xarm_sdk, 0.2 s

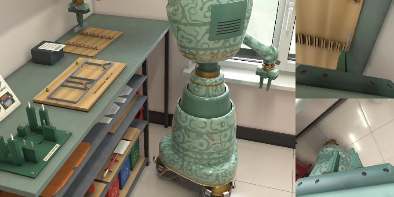R 3 -377 549, 1 1 -100, -87 -50 -1, 30. L 561 512 867, 1 0 -100, 71 71 0, 1. Base. Camera -1539 921 1652, 80 -31 -52, -37 -93 -2
right.set_servo_cartesian([2.9, -377.2, 549.0, -179.3, 0.4, -60.0])
right.set_gripper_position(233)
left.set_servo_cartesian([560.8, 511.7, 867.3, 179.8, 0.2, 135.1])
left.set_gripper_position(7)
base.move(0.0, 0.0, 0.0)

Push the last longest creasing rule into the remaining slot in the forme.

right.set_servo_cartesian([2.9, -377.1, 548.9, -179.3, 0.4, -60.0])
left.set_servo_cartesian([551.3, 512.9, 877.2, 179.8, 0.2, 133.9])
left.set_gripper_position(0)
base.move(0.0, -0.1, 0.0)
